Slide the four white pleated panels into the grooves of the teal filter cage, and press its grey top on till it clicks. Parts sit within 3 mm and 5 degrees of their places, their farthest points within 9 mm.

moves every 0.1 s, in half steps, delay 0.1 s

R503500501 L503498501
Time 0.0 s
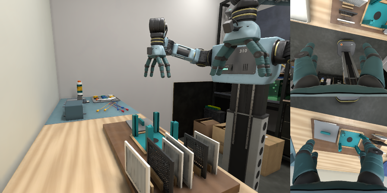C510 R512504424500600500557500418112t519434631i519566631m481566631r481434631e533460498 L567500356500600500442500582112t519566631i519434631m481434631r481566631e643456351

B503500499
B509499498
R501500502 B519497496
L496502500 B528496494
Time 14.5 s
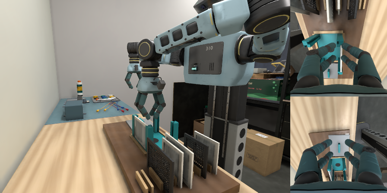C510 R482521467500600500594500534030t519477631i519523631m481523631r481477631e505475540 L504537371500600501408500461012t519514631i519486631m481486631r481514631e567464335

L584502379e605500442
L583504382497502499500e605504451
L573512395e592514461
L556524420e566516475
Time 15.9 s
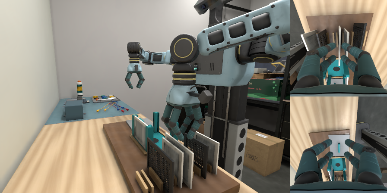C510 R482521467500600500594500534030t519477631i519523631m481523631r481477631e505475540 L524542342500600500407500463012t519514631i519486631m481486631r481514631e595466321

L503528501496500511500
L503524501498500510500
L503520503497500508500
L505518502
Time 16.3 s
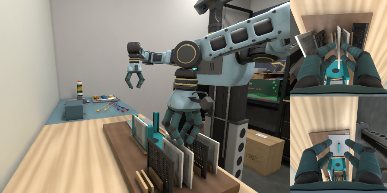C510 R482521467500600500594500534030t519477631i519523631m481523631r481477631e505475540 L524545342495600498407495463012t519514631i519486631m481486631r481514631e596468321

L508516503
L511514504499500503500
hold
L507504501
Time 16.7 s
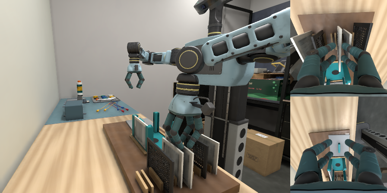C510 R482521467500600500594500534030t519477631i519523631m481523631r481477631e505475540 L524548342493600497407492464012t519514631i519486631m481486631r481514631e597469320

hold
hold
hold
Lt500496500i500505500m500505500r500495500
hold
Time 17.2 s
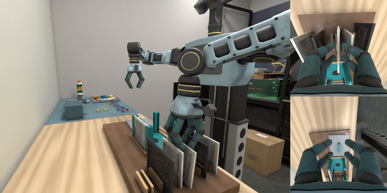C510 R482521467500600500594500534030t519477631i519523631m481523631r481477631e505475540 L525549342492600497407492464012t519514631i519486631m481486631r481514631e598469320

Li500505500r500495500
Lt500496500i500505500m500505500r500495500
Lt500496501i500501500m500505500r500499500
Lt500500501i500502499m500501499r500499499
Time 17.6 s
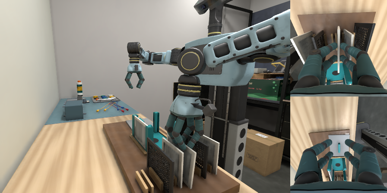C510 R482521467500600500594500534030t519477631i519523631m481523631r481477631e505475540 L525549342492600497407492463003t519510631i519490632m481490631r481510632e598469320

Lt500496498i500510496m500509496r500490496
Lt500490494i500519491m500517491r500482491
L502496499t500486492i500523487m500522488r500476487
L503484501r500478488
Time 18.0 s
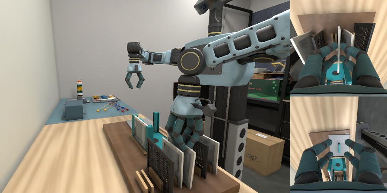C510 R482521467500600500594500534030t519477631i519523631m481523631r481477631e505475540 L525549342492600497407492464001t519509631i519492631m481492631r481509631e598469320

L503464501i500521488
L501436502
L502410499
L502388499e511462506
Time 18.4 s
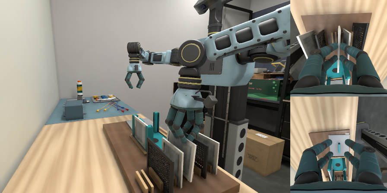C510 R482521467500600500594500534030t519477631i519523631m481523631r481477631e505475540 L525543342492600497407491463000t519509630i519493631m481492631r481508631e599468320

L502378504e512456508
L500382524501500497500
L499398551
L496432585502498495500
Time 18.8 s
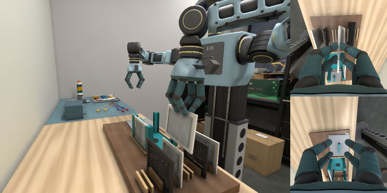C510 R482521467500600500594500534030t519477631i519523631m481523631r481477631e505475540 L525523344492600497407492463000t519509630i519493631m481492631r481508631e602461321

L495464612502496495500
L494488628502496495500
L493496632502496495500e423470534
L494500634504496494500e418470541
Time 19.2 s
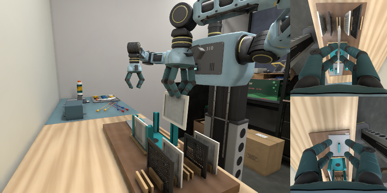C510 R482521467500600500594500534030t519477631i519523631m481523631r481477631e505475540 L524517362495600497408495462000t519509630i519493631m481492631r481508631e594455324

L493500632504496494500e416472548
L495502631505496496500e416478553
L495504625505496496500e420484556
L497512602
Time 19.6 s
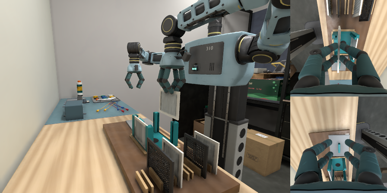C510 R482521467500600500594500534030t519477631i519523631m481523631r481477631e505475540 L522517384499600498409498459000t519509630i519493631m481492631r481508631e580450332

L499518571
L500516539
hold
hold
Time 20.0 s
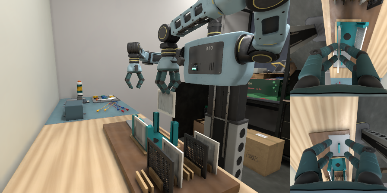C510 R482522467500600500594500534030t519477631i519523631m481523631r481477631e505475540 L521519396500600499409500458000t519509630i519493631m481492631r481508631e570449339

hold
hold
hold
L504504498504498498500
L505510498506498499500
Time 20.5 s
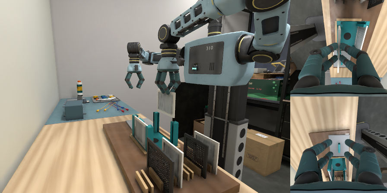C510 R482521467500600500594500534030t519477631i519523631m481523631r481477631e505475540 L521519397500600500409500459000t519509630i519493631m481492631r481508631e570450339

L505514498
L504514498
L504514498500498500500
L502516499
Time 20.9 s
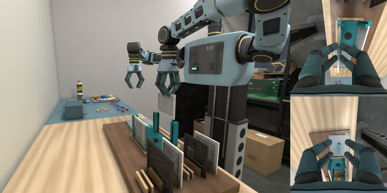C510 R482521467500600500594500534030t519477631i519523631m481523631r481477631e505475540 L522522396500600503409501458000t519509630i519493631m481492631r481508631e570451338

L504524500
L504536498500500500500
L504554498
L504568498
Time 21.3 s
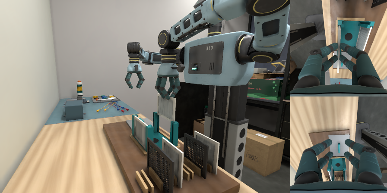C510 R482521467500600500594500534030t519477631i519523631m481523631r481477631e505475540 L522526396500600502410501457000t519509630i519493631m481492631r481508631e569453338

L503578501
L503578501
L504572498
L504560498
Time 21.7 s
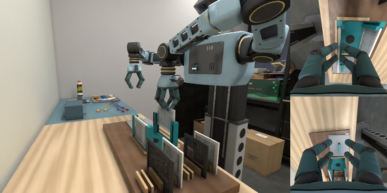C510 R482521467500600500594500534030t519477631i519523631m481523631r481477631e505475540 L521538396501600502410502457000t519509630i519493631m481492631r481508631e566458338

L504544498
L504528498
hold
L503504501
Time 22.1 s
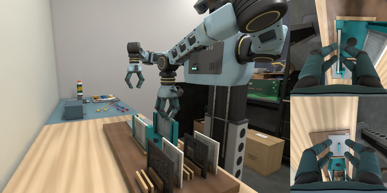C510 R482521467500600500594500534030t519477631i519523631m481523631r481477631e505475540 L522547396501600502410502457000t519509630i519493631m481492631r481508631e564462339

hold
Li500520490m500521488
hold
hold
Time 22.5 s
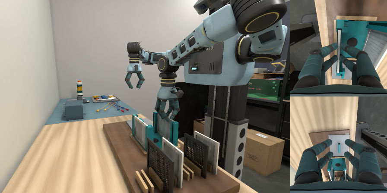C510 R482521467500600500594500534030t519477631i519523631m481523631r481477631e505475540 L522548397500600502410501457000t519509630i519492631m481492631r481508631e564463339

Lt500494497i500511495m500511495r500489495
Lt500501500i500500499m500500501r500499500
Lt500502500i500498500m500498500r500502500
Lt500504500i500496500m500496500r500504500
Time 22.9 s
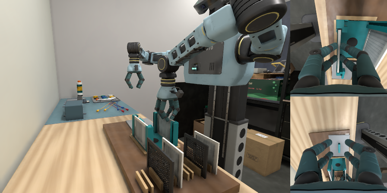C510 R482521467500600500594500534030t519477631i519523631m481523631r481477631e505475540 L522548397500600502410501457003t519510630i519491631m481491631r481509631e564463339

L504500498t500507500i500491500m500492499r500508499
Lt500508501i500491500m500492500r500508500
Lt500504501i500494500m500494500r500506500
hold
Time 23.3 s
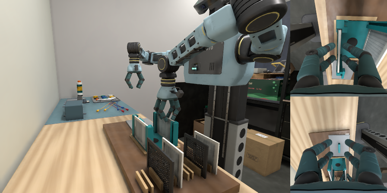C510 R482521467500600500594500534030t519477631i519523631m481523631r481477631e505475540 L522548396500600502410501457018t519518631i519483631m481483631r481517631e564463339

L504486498m500499500r500501500e504486500
L505462496
L515444476
L534442443
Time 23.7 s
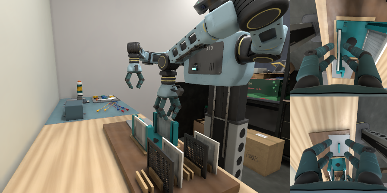C510 R482522467500600500594500534030t519477631i519523631m481523631r481477631e505475540 L522544396500600502410501457019t519518631i519482631m481482631r481518631e565461339

L554456410
L564476388498502501500
L569490379
L571498379
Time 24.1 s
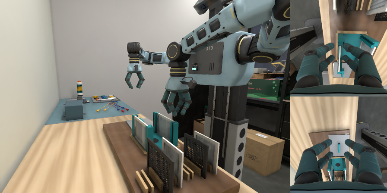C510 R482521467500600500594500534030t519477631i519523631m481523631r481477631e505475540 L530537381499600502409500458019t519518631i519482631m481482631r481518631e578457330

L571502380497502499500e629518455
L571506380
L562514398
L546524422497500497500
